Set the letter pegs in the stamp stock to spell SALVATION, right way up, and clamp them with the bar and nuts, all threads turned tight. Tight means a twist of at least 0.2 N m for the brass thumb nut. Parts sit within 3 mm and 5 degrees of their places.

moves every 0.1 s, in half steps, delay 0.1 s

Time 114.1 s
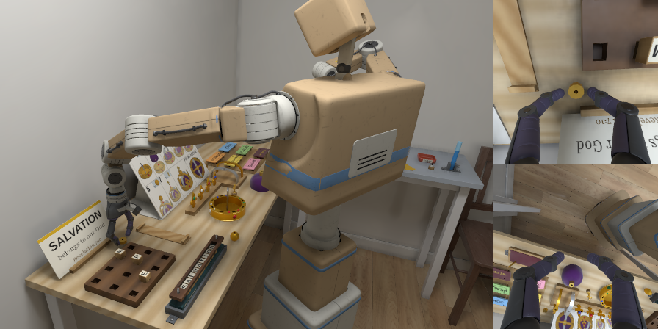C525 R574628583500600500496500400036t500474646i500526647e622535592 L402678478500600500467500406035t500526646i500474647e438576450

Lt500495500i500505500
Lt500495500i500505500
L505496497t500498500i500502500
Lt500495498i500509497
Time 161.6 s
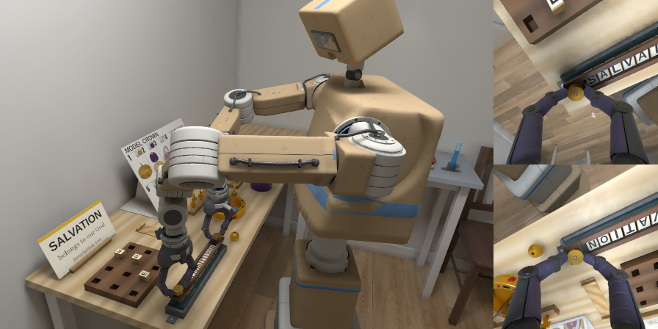C525 R482664469500600500428500430023t500480646i500519646e497571514 L462663412500600500569500572024t500521646i500481647e483557376

R504494501500406500500t500495500i500506500 L504494501500408500500
R501496502500390500500t500498500i500504500 L502496500500392500500i500497500
R501496502500384500500e499470487 L502498500500384500500t500501500
R502496500500384500500 L504498501500382500500
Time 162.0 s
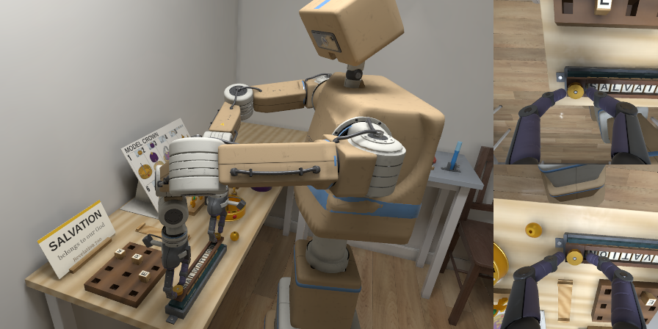C525 R482663469500600500481500402034t500474646i500525647e496566513 L462663412500600500516500599031t500525645i500477646e483560374

R501496502500382500500 L502496500498382501500
R503498503500384500500 L504496501498384500500
R503498503500384500500 L503498503500384500500
R503496503500382500500e500496498 L502498500500382500500
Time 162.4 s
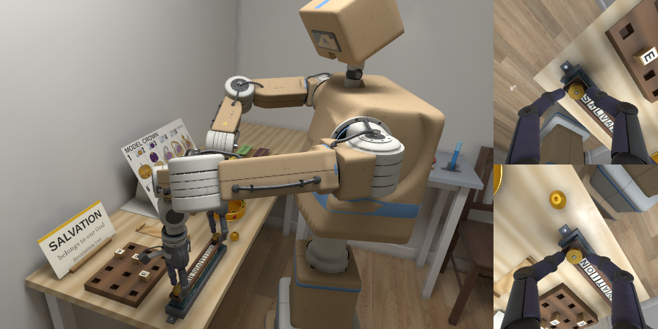C525 R482663469500600500561500421034t500475646i500525646e496560510 L462663412500600500436500577033t500525646i500476646e484565371

R502496500500382500500e500508502 L502498500500382500500
R501498502500384500500 L503498503500384500500
R503498503500384500500e500498498 L503496503498384500500e501508504
R504498501500384500500e500506500 L504496501498386500500
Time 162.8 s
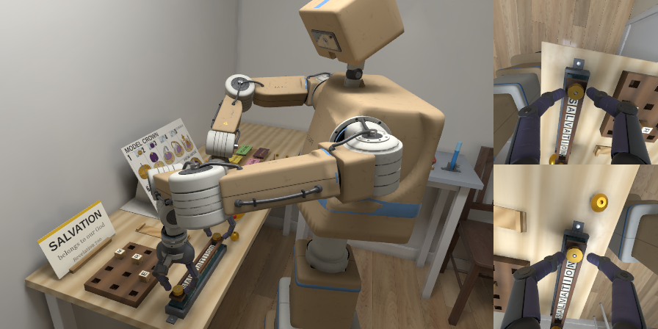C525 R482663469500600500600500505034t500475646i500525646e496559509 L462663412500600500400500491033t500525646i500476646e485570370

R503498503500384500500 L504496501500384500500e500500502
R501496502500386500500e500498498 L504498501500384500500e500498502
R503498503500390500500e499508504 L504498501500384500500e499498504
R504502501500410500500 L503498503500396500500
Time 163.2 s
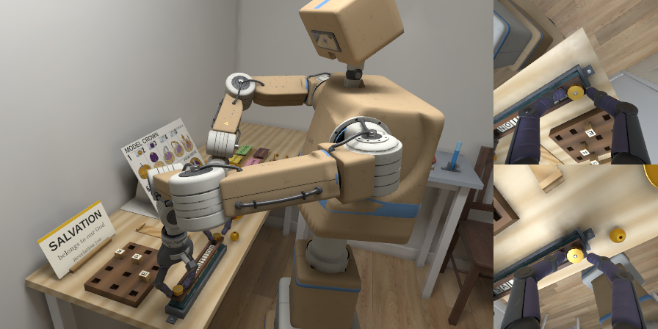C525 R482663469500600500570500571034t500475646i500525646e496558509 L462663412500600500432500426033t500525646i500476646e485570370

R501502502500434502500e500504498 L501500502500410500500e501506502
R501500502500464502500 L502502499500440500500
R503498503500488500500e499512506 L502498500500470500500e496492507
hold
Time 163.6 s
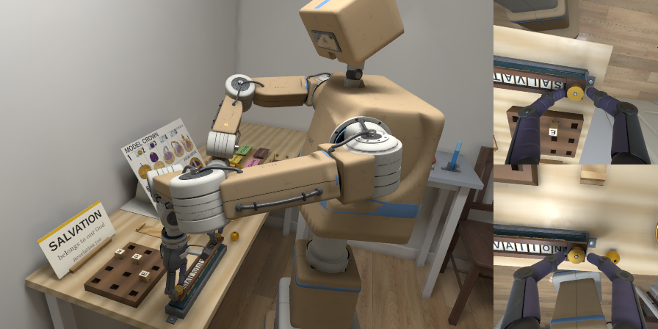C525 R482664469500600500528500596034t500475646i500525646e496559509 L462664412500600501489501401033t500525646i500476646e485571369

hold
R502498500
R502498500
Rt500504500i500495500 Lt500496500i500504500
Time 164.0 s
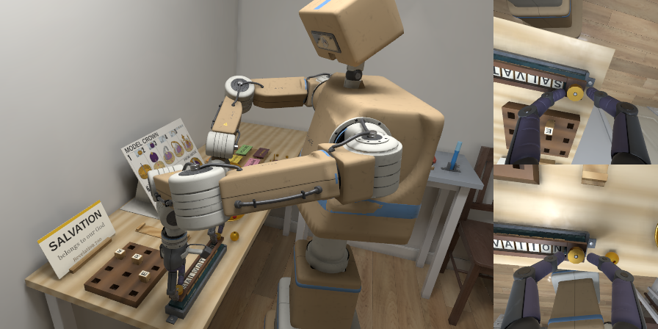C525 R482664469500600500527500596034t500475646i500525646e496561510 L462664412501600501494501400033t500525646i500476646e485570370

R501498502
R499498504500502500500t500504500 L503498503498504500500i500504500
Rt500504500i500495500 Lt500496500i500504500
Rt500504500i500495500 L501496502500502502500i500504500
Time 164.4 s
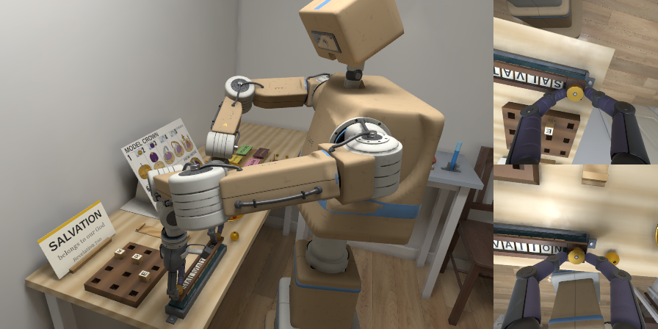C525 R482664469500600500527500596026t500479646i500521647e496561510 L462664412501600500493500400026t500521645i500479646e485570370

R501496502t500502499i500495498 Lt500501500i500501500
Rt500512495i500480492 Lt500491496i500516494
Rt500523489i500466482 Lt500479491i500531485
R502496500500506500500t500527486i500462477 L504496501500504500500t500472486i500539476
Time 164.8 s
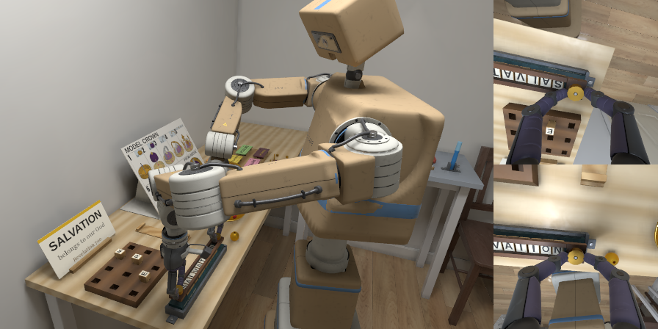C525 R482664469500600500528499596021t500481645i500518646e496561510 L462664412500600500492500400022t500520645i500481646e485570370

R504496501500526500500t500528486i500461477 L504496501500526500500t500474487i500538477
R504496501498546501500 L504496501500552500500t500473486i500539476
R502496500498556501500i500461477 L504496501500564500500i500539477
R502496500500558500500 L504496501500566500500
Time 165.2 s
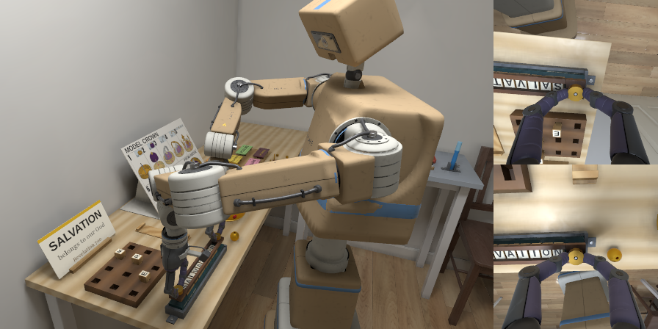C525 R482664469500600500544500590018t500483645i500517646e496562511 L462664412500600500473500404018t500518645i500483646e485569370

R504496501500558500500 L504496501500566500500
R502496500500558500500 L503496503500568500500
R501496502500560500500 L503496503500568500500
R501496502500560500500 L503496503500568500500
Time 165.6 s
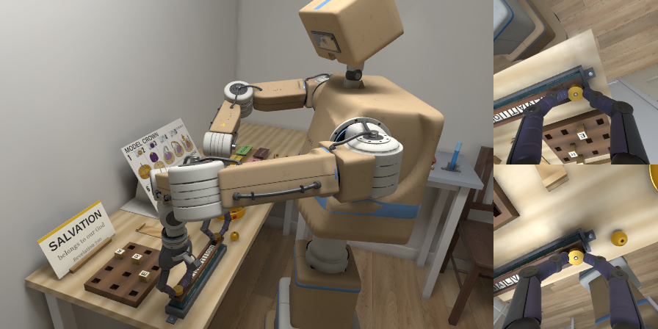C525 R482664469500600500577500564018t500483645i500518646e496565512 L462664412500600500432500427018t500518645i500483646e484567371

R504496501500560502500 L504496501500568500500e497480512
R504496501500558502500 L504496501500568502500
R502496500500558500500 L504494501500568502500
R501496502500556500500 L504496501500562500500
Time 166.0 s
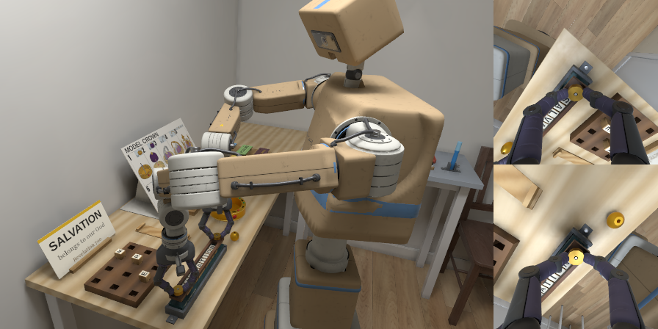C525 R482664469500600500597500525019t500483645i500518646e496568513 L462664412500600500405500468018t500518645i500483646e484564372

R501496502500536500500 L501496502500538500500
L503496503500516500500
L504496501
hold
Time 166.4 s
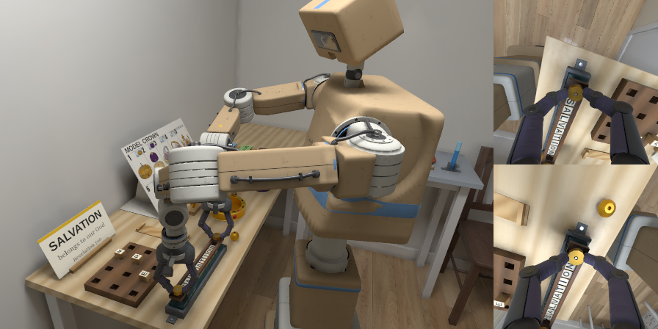C525 R482664469501600500600499499019t500483645i500518646e497570514 L462664412500600500400500497018t500518645i500483645e483562373

R504496501500504502500 L504496501498504500500
R502496500500520502500 L504496501498522500500
R502496500500538500500 L504496501500542500500
R501496502500546500500 L503496503500552500500
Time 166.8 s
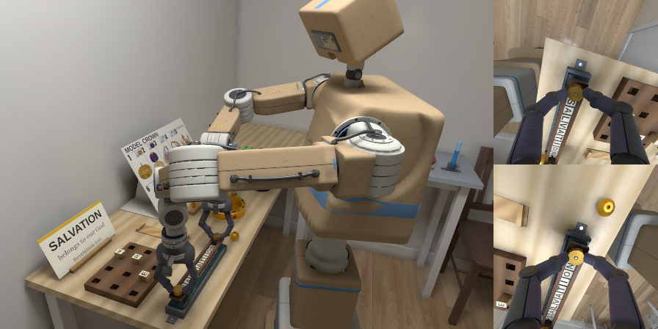C525 R482664469500600500600500494019t500483645i500518646e497571514 L462664412500600500400500503018t500518645i500483645e483562374

R502496500500546500500 L503496503500550500500
R504496501500530500500 L504496501500532500500
L506496501500514500500
hold
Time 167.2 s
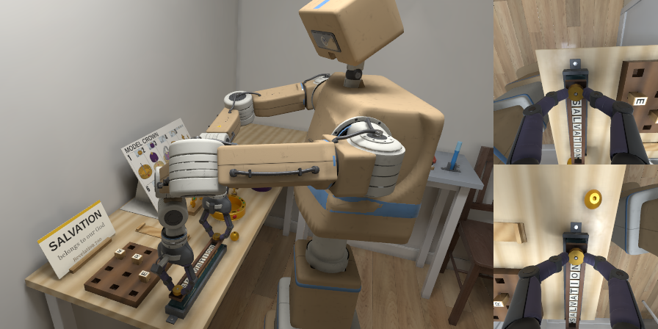C525 R482664469501600500594500466019t500483645i500518646e497572514 L462664412500600500406500533018t500518645i500483645e483560374

R501496502500502502500t500526487i500461477 L504496501
hold
hold
Rt500520491i500469485 Lt500479491i500531485
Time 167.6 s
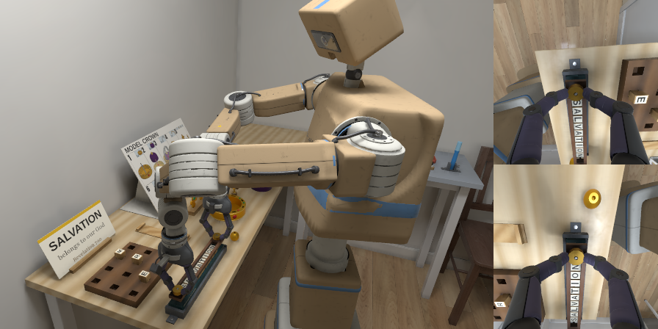C525 R482664469500600500594500465019t500483645i500518646e497573514 L462664412500600500406500535018t500518645i500483646e483560374

Rt500507497i500489496e499490498 Lt500493497i500511496
Rt500499500i500501500 Lt500501500i500499500
Rt500497500i500503500 Lt500503500i500497500
R504496501t500495500i500504500 L504496501t500504500i500495500
